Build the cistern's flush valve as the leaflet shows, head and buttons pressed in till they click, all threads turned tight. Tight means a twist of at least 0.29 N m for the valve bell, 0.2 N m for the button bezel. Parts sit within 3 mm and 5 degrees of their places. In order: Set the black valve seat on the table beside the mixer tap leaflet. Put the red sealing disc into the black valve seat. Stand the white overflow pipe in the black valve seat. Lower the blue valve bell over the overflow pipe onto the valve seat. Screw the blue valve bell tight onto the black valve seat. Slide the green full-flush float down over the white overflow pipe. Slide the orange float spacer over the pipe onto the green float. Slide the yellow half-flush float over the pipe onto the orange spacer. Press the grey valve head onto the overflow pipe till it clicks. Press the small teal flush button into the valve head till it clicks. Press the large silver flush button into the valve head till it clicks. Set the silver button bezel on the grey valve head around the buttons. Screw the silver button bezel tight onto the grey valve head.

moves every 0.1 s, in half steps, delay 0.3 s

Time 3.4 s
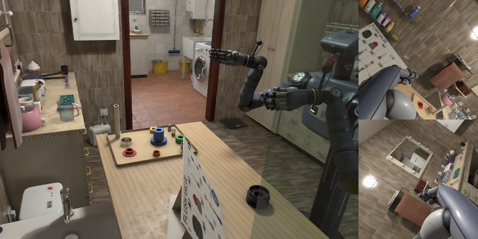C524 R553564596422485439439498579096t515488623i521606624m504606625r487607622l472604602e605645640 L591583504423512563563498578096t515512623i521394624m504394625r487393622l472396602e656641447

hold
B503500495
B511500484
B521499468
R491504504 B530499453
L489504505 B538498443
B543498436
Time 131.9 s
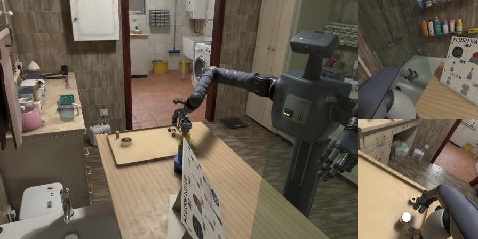C524 R502668601480598491460500592033t515522624i524571625m506571626r490540566l479539560e554605654 L607611417452588497537523590096t515513623i524395624m506394625r490460566l479461559e716601433

R498504498t500505500i500495500m500494500
Rt500505500m500494500
R500500500t500504500i500495500m500494500
Rt500500499i500495500m500499500
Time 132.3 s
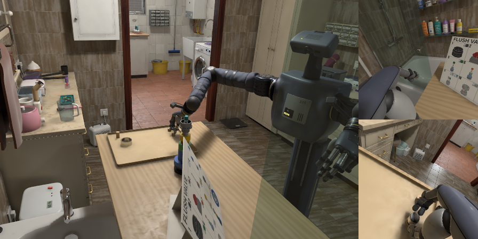C524 R499672600480598491460500592024t515528625i524567625m506566626r490540566l479539560e552605651 L607611417452588497537523590096t515513623i524395624m506394625r490460566l479461559e716601433

Rt500502499i500499500m500498499
Rt501508498i500499499m500496498r500500499l500500499
R500498500t501513497i499498499m500495498r500500497l501500497
R500488500t501511497i499497499
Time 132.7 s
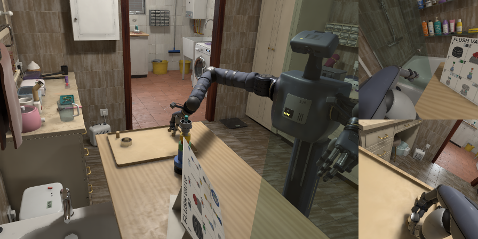C524 R499672600480598491460500592017t515529625i524563626m507561626r490540566l479539560e552605651 L607611417452588497537523590096t515513623i524395624m506394625r490460566l479461559e716601433

R502472498i499496499m499495498r500500497l501501497
R501448494500496500500t500509498i499495499m499494498r500500497l501501497
R501426487500492500500
R506414470500484500500r500500497l500500498
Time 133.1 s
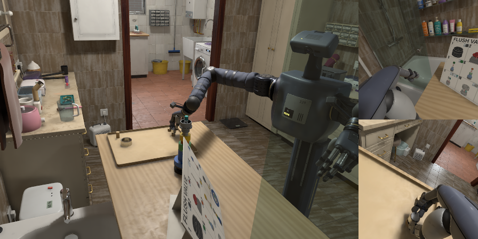C524 R499671600480598491460500592015t516532624i524563625m507561626r490540564l479539557e552604652 L607611417452588497537523590096t515513623i524395624m506394625r490460566l479461559e716601433

R508412453500476500500t500511497r500500497l500500498
R509414439502472500500t501512496i500495498m500494497l500500498
R509420430500468500500t501513496i499494498m500493497r500501497l500501498e479476472 Le500500502
R510426424500466500500e479470470
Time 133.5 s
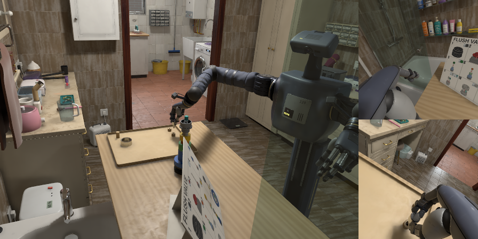C524 R500654595481598489451500587015t515531624i523563626m506560626r490540560l479540554e552602652 L607610417452588497537523590096t515513623i524395624m506394625r490460566l479461559e716601433

R512430422500464500500i499494498l500501499e478472466
R513432417500462500500t500511497i500495498m500494497r500501499l500501499e477474462
R512436415500460500500t500509498i500496499m500495498e476476456
R514440413500460500500r500501499e478472454
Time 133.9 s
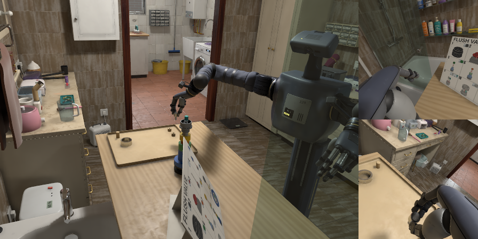C524 R503637579484598486431500573015t515532624i523563625m506560626r490541557l478541552e547596644 L607611417452588497537523590096t515513623i524395624m506394625r490460566l479461559e716602433

R513442411500462500500r499501499
R513444409498464500500
R513448409498464500500
R514450407500466500500
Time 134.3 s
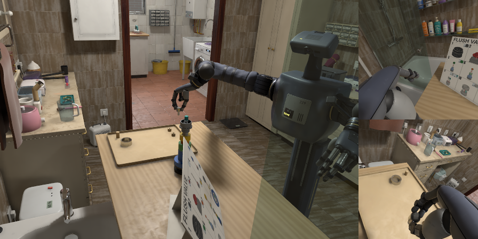C524 R505624563489598482414499552015t515531624i524563625m506560626r490542557l478542551e543591637 L607610417452588497537523590096t515513623i524395624m506394625r490460566l479461559e716602433

R514452407500470500500
R513460409498476500500e490472435
R514468415498482500500t500511497i499495499e494472434
R511480430498488500500e495482442
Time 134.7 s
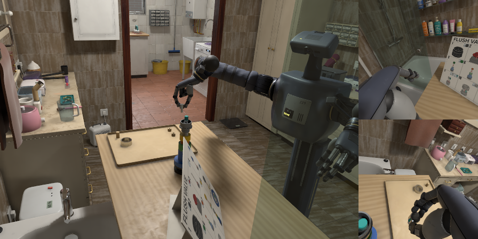C524 R509612542494598480404500527015t515531625i524563625m506560626r489542556l478542551e539585623 L607611417452588497536523590096t515513623i524395624m506394625r490460566l479461559e716602433

R509492447e498490453
R505502468t501512496i499495498m500494497
R503506485500500500500
R499506496
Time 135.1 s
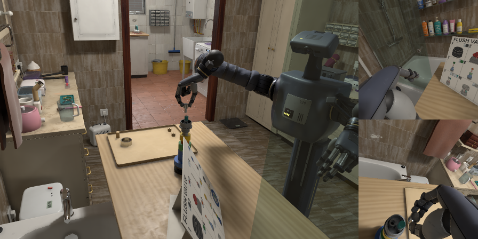C524 R512605522497598479401500512015t515531625i524562626m506560626r489542556l478542551e537579606 L607611417452588497536523590096t515513623i524395624m506394625r490460566l479461559e716602433

hold
R500500500t500509498i499496499m499495498
hold
hold
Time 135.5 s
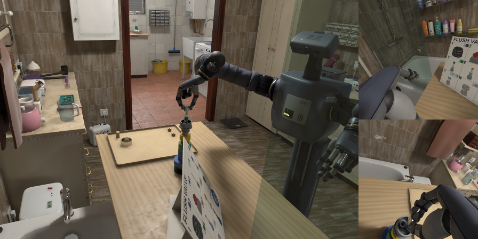C524 R512606518498598479401500512015t515532624i524563625m507561625r489542556l478542551e537579604 L607611417452588497537523590096t515513623i524395624m506394625r490460566l479461559e716602433

R501504496
R500510490502500500500
R499520488
R500528490502500498500
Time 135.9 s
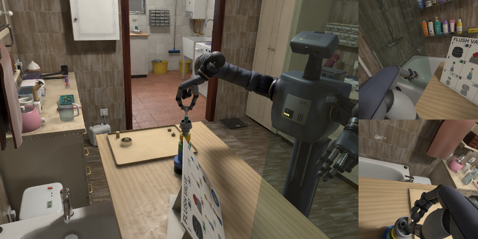C524 R512606518497598479401500512015t515531624i524563625m506561625r489542556l478542551e537580604 L607611417452588497537523590096t515513623i524395624m506394625r490460566l479461559e716602433

R501530496
R502526500
R500518502
R500512500
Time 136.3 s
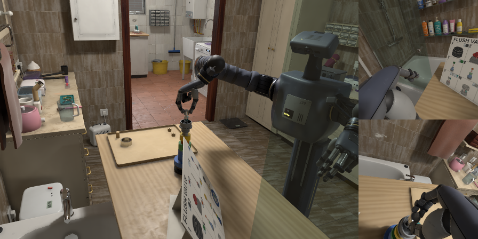C524 R512611516499598480401501512015t515531624i524563625m506561625r489542556l478542551e536582602 L607611417452588497537523590096t515513623i524395624m506394625r490460566l479461559e716602433

R500512500
Rt500511497i499494498m500494498
Rt501513496i499493498
hold
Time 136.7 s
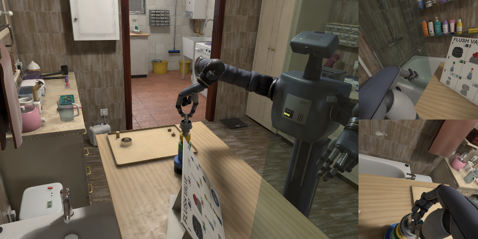C524 R513613516498598480401501512015t515532624i524563625m506560625r489542556l478542551e536583602 L607610417452587497537523590096t515513623i524395624m506394625r490460566l479461559e716602433

R500504500
R500502500
R500498498
R500490498
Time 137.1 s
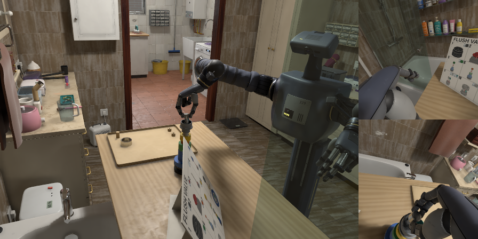C524 R512614516498598480401501512014t515532624i524563625m506560625r489542556l478542551e536583602 L607611417452588497537523590096t515513623i524395624m506394625r490460566l479461559e716602433

R500484500t501510497m500495498
R500484502t501508498i499494498m500496499
R500488502
hold
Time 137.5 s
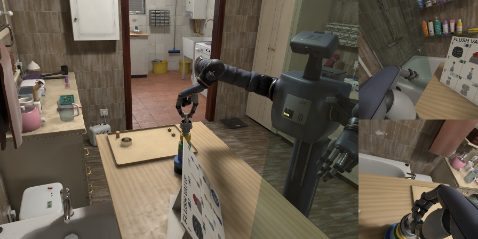C524 R512612516499598480401501512014t515532624i524563625m506560625r489542556l478542551e536582602 L607611417452588497537523590096t515513623i524395624m506394625r490460566l479461559e716602433

Ri499495499m500497499
hold
hold
R499500506
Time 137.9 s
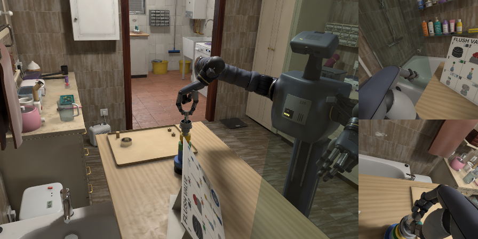C524 R512610516499598480401501512014t515531624i524563625m506559626r489542556l478542551e536582601 L607610417452588497537523590096t515513623i524395624m506394625r490460566l479461559e716602433

R499502513
R500504516
R500508518
R499512515
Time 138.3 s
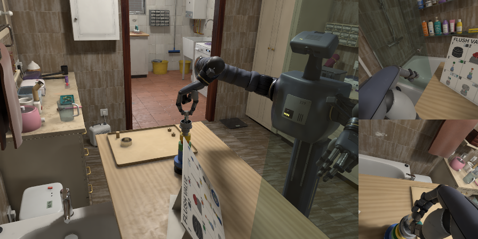C524 R512611517499598480401501512015t515531624i524563625m506560626r489542556l478542551e536582603 L607611417452588497537523590096t515513623i524395624m506394625r490460566l479461559e716602433

R500514508e500500510
R500514502
R500508500
R500508500502500500500
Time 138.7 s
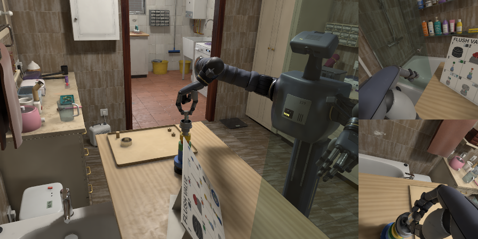C524 R512613520499598480401501512015t515531624i524563625m506560626r489542556l478542551e536583606 L607610417452588497537523590096t515513623i524395624m506394625r490460566l479461559e716602433

Rt501511497i499493498m500496498
Rt501512496
Rt501513496
hold
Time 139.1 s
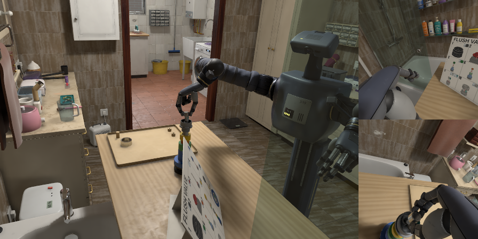C524 R512613520498598480401501512014t515531624i524563625m506559625r489542556l478542551e536583606 L607610417452587497537523590096t515513623i524395624m506394625r490460566l479461559e716601433

R500504500i498492498
R498500500
R498492500
R500486500
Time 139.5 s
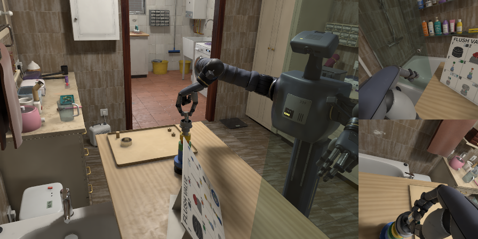C524 R512613520498598480401501512014t515532624i524563625m506559625r489542556l478542551e536583606 L607611417452588497537523590096t515513623i524395624m506394625r490460566l479461559e716601433

R502484500t501508498i499494498m500497499
R502488500
R500494500
hold
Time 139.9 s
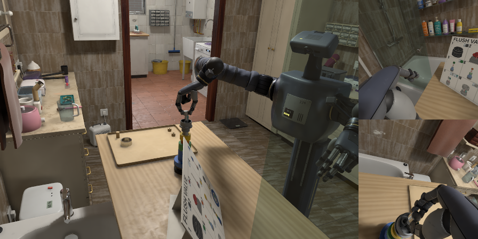C524 R512611520499598481401501512014t515532624i524563626m506560625r489542556l478542551e536582605 L607611417452588497537523590096t515513623i524395624m506394625r490460566l479461559e716601433

hold
R498502500
R498506500
R498512500
R498516500
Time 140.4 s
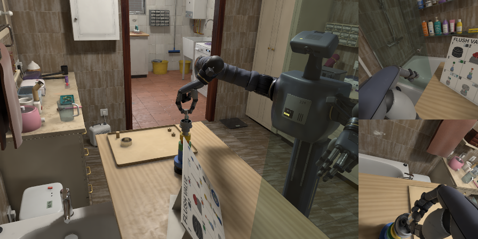C524 R512611520499598481401501512015t515531624i524563625m506560625r489542556l478542551e536582605 L607611417452588497537523590096t515513623i524395624m506394625r490460566l479461559e716601433

R498516500
R500510500
hold
R500506500t500511497i499493498
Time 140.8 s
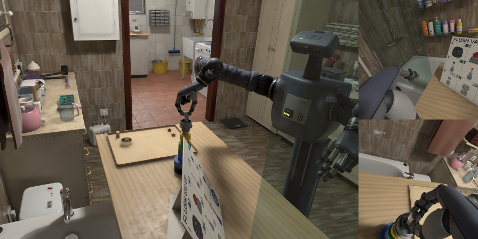C524 R511613520498598481401501512015t515531624i524563625m506559625r489542556l478542551e536583606 L607611417452588497537523590096t515513623i524395624m506394625r490460566l479461559e716601433

Rt501512497
Rt501513497m500496499
hold
R500504502
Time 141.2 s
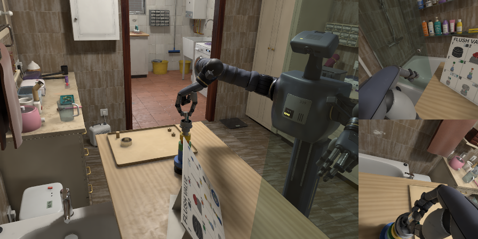C524 R512613520498598480401501512014t515532624i524563625m506559625r489542556l478542551e536583606 L607611417452588497537523590096t515513623i524395624m506394625r490460566l479461559e716601433

R500500500t501512496i498492497
R500492500
R500486500
R500484500t501508498i499494498m500498499
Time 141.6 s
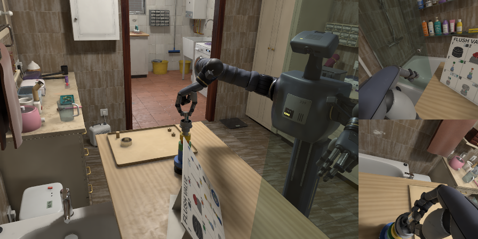C524 R512613520498598481401501512014t515532625i524563625m506560626r489542556l478542551e536583606 L607611417452588497537523590096t515513623i524395624m506394625r490460566l479461559e716601433

R500488500
R500494500
hold
hold
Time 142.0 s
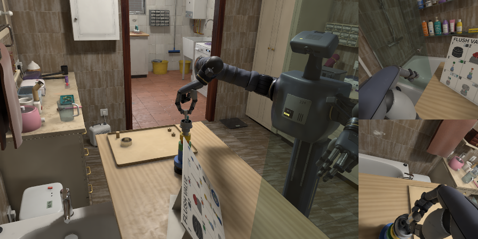C524 R512611520499598481401501512015t515531624i523563625m506560626r489542556l478542551e536582605 L607611417452588497537523590096t515513623i524395624m506394625r490460566l479461559e716601433

R503502497502500498500
R507506494505500495500
R508512490509500494500
R508516490509500494500
R507516492507500494500
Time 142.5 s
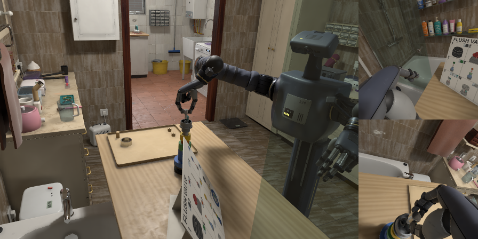C524 R512611519501598482401503512015t515531624i523563625m506560625r489542556l478542551e536582604 L607610417452588497537523590096t515513623i524395624m506394625r490460566l479461559e716601433

R503516497
R502516500t501510497
R500518500t501512497
Rt501513496i499494498m500498500
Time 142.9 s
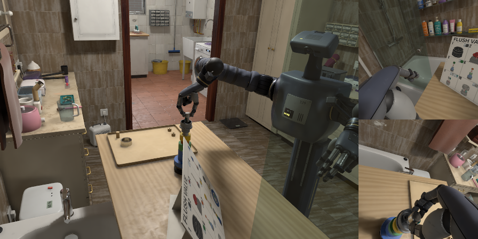C524 R514614518504599487401505512014t515531625i523562625m506559624r489542556l478542551e536582600 L607610417452588497537523590096t515513623i524395624m506394625r490460566l479461559e716601433

Rt501514496i499493498
hold
hold
R500514500
R500508498e501498504
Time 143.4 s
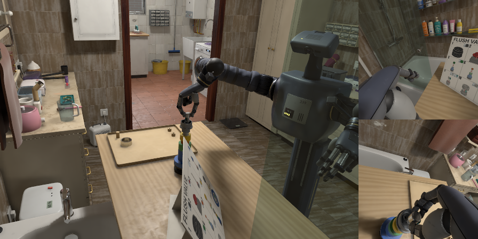C524 R514614518503599487401505512014t515531624i524562625m506559624r489542556l478542551e536582600 L607610417452587497537523590096t515513623i524395624m506394625r490460566l479461559e716601433

R500502498e502492502
R500494498
R500490500
R500490500t501511497i499493498
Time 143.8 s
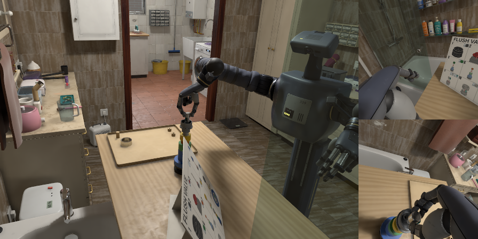C524 R514613518504599487401505512014t515531624i524562625m506559625r489542556l478542551e536581600 L607611417452588497537523590096t515513623i524395624m506394625r490460566l479461559e716602433

R500494502t501508498i499494499
hold
hold
hold
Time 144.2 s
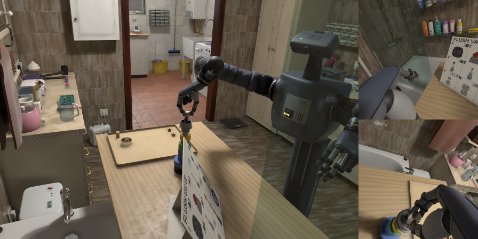C524 R514612518504599487401506512014t515532624i524563625m506560625r489542556l478542551e536580600 L607610417452588497537523590096t515513623i524395624m506394625r490460566l479461559e716602433

R497500497502500502500
R494502491507500503500
R494508489509500502500
R494512489509500502500
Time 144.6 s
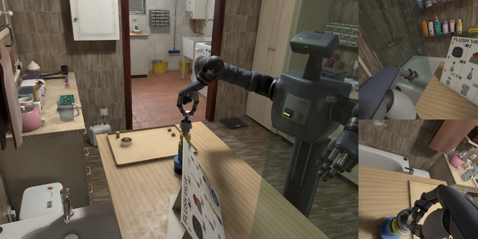C524 R514612518504599488401505512015t515531624i524563626m506560625r489542556l478542551e536580600 L607610417452588497537523590096t515513623i524395624m506394625r490460566l479461559e716602433

R496514493
R498512498
R500514502t502510497
R500516500t502512496i499493497
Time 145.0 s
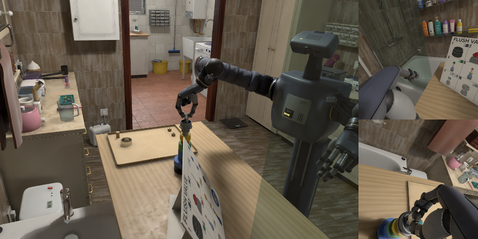C524 R512614516502600494401503512015t515531624i524563625m506560625r489542556l478542551e536580596 L607611417452588497537523590096t515513623i524395624m506394625r490460566l479461559e716602433

R498516498t502513496i498492497m500496499
hold
Rt501512497
hold
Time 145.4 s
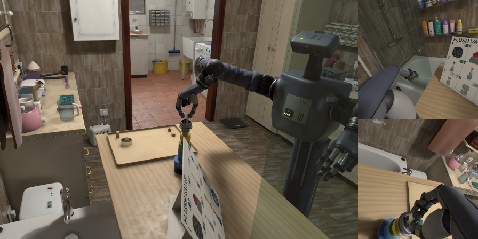C524 R512614516502600493401503512014t515532624i524563625m506560625r489542556l478542551e536580596 L607610417452587497537523590096t515513623i524395624m506394625r490460566l479461559e716602433

hold
R498510500
R498506500
R498500500
R500492500
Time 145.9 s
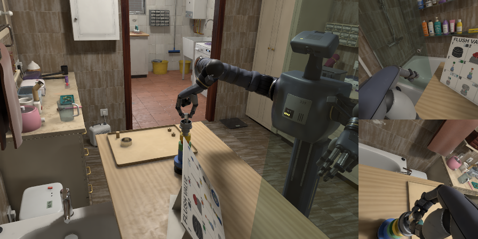C524 R512614516502600493401503512014t515532624i523563625m506560625r489542556l478542551e536580596 L607610417452587497537523590096t515513623i524395624m506394625r490460566l479461559e716602433

R500490500
R500488500t502508498i499494498m500498499
hold
hold
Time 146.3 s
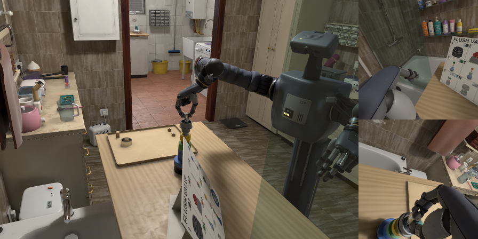C524 R512613516502600494401503512014t515532624i523563625m506560626r489542556l478542551e536580596 L607611417452588497537523590096t515513623i524395624m506394625r490460566l479461559e716602433

hold
R502500500496500501500
R504498501490500502500
R505500503485500505500
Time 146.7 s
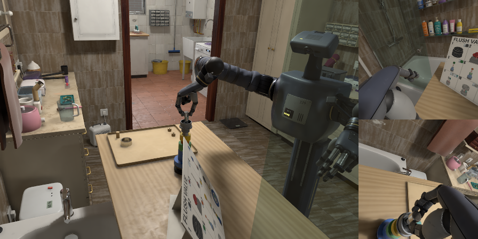C524 R512612516502600494401503512015t515532624i523563625m506560625r489542556l478542551e537579595 L607610417452588497537523590096t515513623i524395624m506394625r490460566l479461559e716602433

R505504505483500506500
R503508503486500503500
R500512502
R500512498
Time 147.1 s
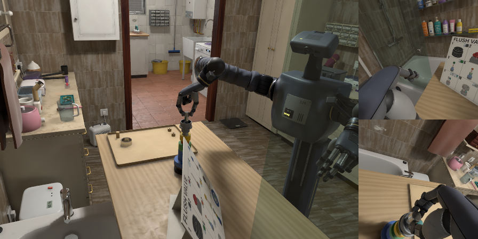C524 R513612516499599483401501512015t515532624i523563625m506560625r489542556l478542551e536581600 L607610417452588497537523590096t515513623i524395624m506394625r490460566l479461559e716602433

R500510498
hold
R500504502500500500500t500510497m500497499
Rt500511497i499493498
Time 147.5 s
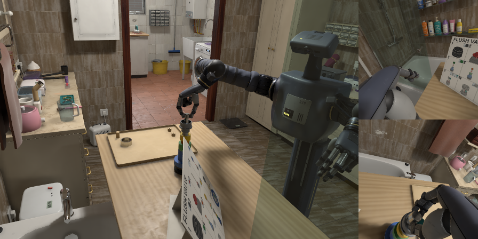C524 R513614516499598481401501512015t515532624i523563625m506560625r489542556l478542551e536583601 L607611417452588497537523590096t515513623i524395624m506394625r490460566l479461559e716602433

Rt500512497i499492498m500496499
hold
hold
R500500500
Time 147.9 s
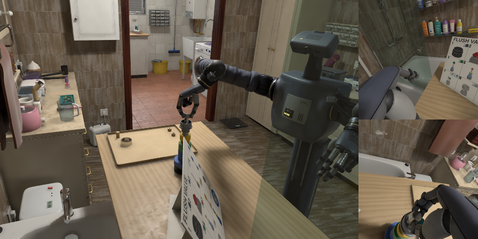C524 R513614516498598480401501512014t515532624i523563625m506560625r489542556l478542551e536583602 L607611417452588497537523590096t515513623i524395624m506394625r490460566l479461559e716602433

R500496500
R500488500t501510497i499493498m500497499
R500482500t501508498i499494498
R500486500e504484501
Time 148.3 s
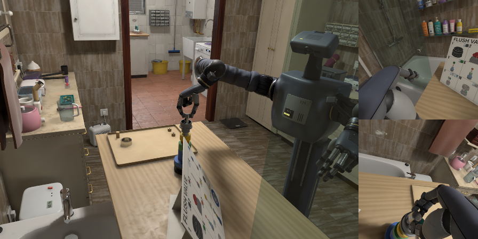C524 R513614516499598481401501512014t514532624i524563625m506560626r489542556l478542551e536583601 L607611417452588497537523590096t515513623i524395624m506394625r490460566l479461559e716602433

R500492500e502490502
hold
hold
hold
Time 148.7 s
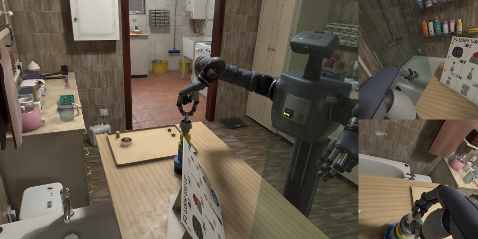C524 R513611516499598481401501512015t514531624i524563625m506560626r489542556l478542551e536581601 L607610417452588497537523590096t515513623i524395624m506394625r490460566l479461559e716601433

hold
R500500500507500503500
R498502500513500503500
R496504499513500505500
R496506501513500505500
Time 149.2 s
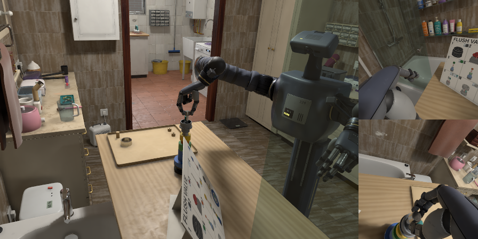C524 R513611516498598481401501512015t514531624i524563625m506560626r489542556l478542551e536580600 L607611417452588497537523590096t515513623i524395624m506394625r490460566l479461559e716601433

R498506500
R498506500
R500510502
R500512502
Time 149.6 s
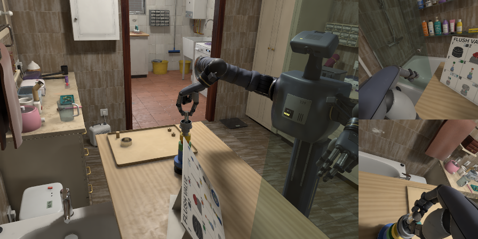C524 R512612516495599491401496512015t514531624i524563625m506560626r489542556l478542551e536579597 L607611417452588497537523590096t515513623i524395624m506394625r490460566l479461559e716601433

R500512500
R500510500
R500508500
R500506500
